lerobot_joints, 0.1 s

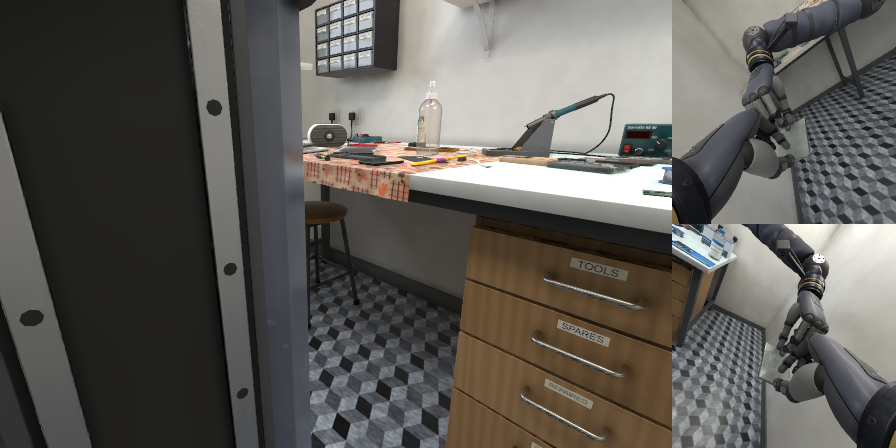R joints 40 14 -22 74 75 -81 -58, 587 -54 899, 1 33 -94, 17 93 33, 1, tips 15 35 124, 16 58 125, 6 44 74, -10 40 66, -21 39 60. L joints 63 28 -70 72 110 -52 -55, 591 14 900, -1 -30 -95, -18 94 -30, 1, tips 14 -34 124, 16 -58 126, 6 -44 74, -10 -40 66, -22 -39 59. Torso joints 701. Base. Camera 68 -8 856, -78 56 -29, 58 81 0
{"right_j1.pos": 40.3, "right_j2.pos": 14.0, "right_j3.pos": -21.5, "right_j4.pos": 74.3, "right_j5.pos": 75.4, "right_j6.pos": -81.0, "right_j7.pos": -57.5, "right_grip.pos": 1, "right_thumb_x.pos": 15.0, "right_thumb_y.pos": 34.8, "right_thumb_z.pos": 124.3, "right_index_x.pos": 16.0, "right_index_y.pos": 58.5, "right_index_z.pos": 125.1, "right_middle_x.pos": 6.3, "right_middle_y.pos": 43.8, "right_middle_z.pos": 74.4, "right_ring_x.pos": -9.8, "right_ring_y.pos": 40.2, "right_ring_z.pos": 65.9, "right_little_x.pos": -21.2, "right_little_y.pos": 39.3, "right_little_z.pos": 59.7, "left_j1.pos": 63.1, "left_j2.pos": 27.5, "left_j3.pos": -70.5, "left_j4.pos": 71.7, "left_j5.pos": 110.0, "left_j6.pos": -52.1, "left_j7.pos": -54.8, "left_grip.pos": 1, "left_thumb_x.pos": 14.4, "left_thumb_y.pos": -34.5, "left_thumb_z.pos": 124.3, "left_index_x.pos": 16.3, "left_index_y.pos": -57.9, "left_index_z.pos": 125.5, "left_middle_x.pos": 6.2, "left_middle_y.pos": -43.8, "left_middle_z.pos": 74.3, "left_ring_x.pos": -9.6, "left_ring_y.pos": -40.2, "left_ring_z.pos": 66.0, "left_little_x.pos": -21.6, "left_little_y.pos": -39.2, "left_little_z.pos": 59.4, "t1.pos": 701.5, "forward.pos": 0.0, "left.pos": 0.0, "turn_left.pos": 0.0}

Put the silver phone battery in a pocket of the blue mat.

{"right_j1.pos": 40.2, "right_j2.pos": 13.8, "right_j3.pos": -21.5, "right_j4.pos": 74.5, "right_j5.pos": 75.6, "right_j6.pos": -80.9, "right_j7.pos": -57.5, "right_grip.pos": 0, "right_thumb_x.pos": 17.0, "right_thumb_y.pos": 43.9, "right_thumb_z.pos": 120.8, "right_index_x.pos": 16.0, "right_index_y.pos": 58.8, "right_index_z.pos": 125.1, "right_middle_x.pos": 6.3, "right_middle_y.pos": 43.9, "right_middle_z.pos": 74.6, "right_ring_x.pos": -9.9, "right_ring_y.pos": 40.6, "right_ring_z.pos": 66.0, "right_little_x.pos": -21.0, "right_little_y.pos": 39.3, "right_little_z.pos": 60.0, "left_j1.pos": 63.1, "left_j2.pos": 27.4, "left_j3.pos": -70.4, "left_j4.pos": 71.9, "left_j5.pos": 110.0, "left_j6.pos": -51.8, "left_j7.pos": -54.6, "left_grip.pos": 0, "left_thumb_x.pos": 17.4, "left_thumb_y.pos": -45.5, "left_thumb_z.pos": 121.3, "left_index_x.pos": 16.3, "left_index_y.pos": -58.2, "left_index_z.pos": 125.6, "left_middle_x.pos": 6.2, "left_middle_y.pos": -43.7, "left_middle_z.pos": 74.4, "left_ring_x.pos": -9.7, "left_ring_y.pos": -40.2, "left_ring_z.pos": 66.1, "left_little_x.pos": -21.4, "left_little_y.pos": -39.1, "left_little_z.pos": 59.2, "t1.pos": 701.5, "forward.pos": 9.9, "left.pos": 0.0, "turn_left.pos": 0.0}
